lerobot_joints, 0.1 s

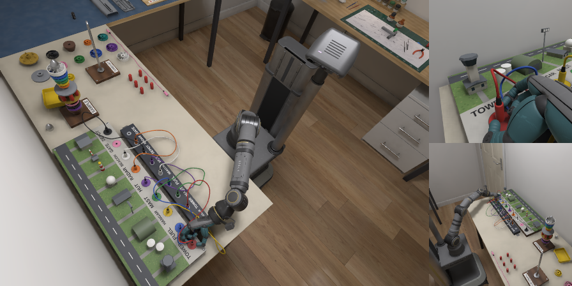R joints -31 35 8 62 -62 49 135, 644 297 35, 63 46 -63, 60 -80 2, 14, tips 14 21 90, 14 58 91, 6 37 62. Torso joints 231. Base. Camera 806 410 987, -43 -33 -84, -75 65 13
{"j1.pos": -31.4, "j2.pos": 35.4, "j3.pos": 8.2, "j4.pos": 61.9, "j5.pos": -61.6, "j6.pos": 48.8, "j7.pos": 135.3, "grip.pos": 17, "thumb_x.pos": 13.6, "thumb_y.pos": 21.2, "thumb_z.pos": 90.2, "index_x.pos": 14.2, "index_y.pos": 57.7, "index_z.pos": 91.1, "middle_x.pos": 5.6, "middle_y.pos": 37.1, "middle_z.pos": 61.7, "t1.pos": 231.1, "forward.pos": 0.0, "left.pos": 0.0, "turn_left.pos": 0.0}

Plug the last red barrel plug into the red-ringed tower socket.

{"j1.pos": -31.3, "j2.pos": 35.4, "j3.pos": 8.3, "j4.pos": 61.4, "j5.pos": -61.3, "j6.pos": 49.1, "j7.pos": 134.9, "grip.pos": 16, "thumb_x.pos": 14.2, "thumb_y.pos": 21.3, "thumb_z.pos": 90.3, "index_x.pos": 14.1, "index_y.pos": 58.0, "index_z.pos": 91.1, "middle_x.pos": 5.6, "middle_y.pos": 37.1, "middle_z.pos": 61.9, "t1.pos": 231.2, "forward.pos": 0.1, "left.pos": 0.0, "turn_left.pos": 0.0}
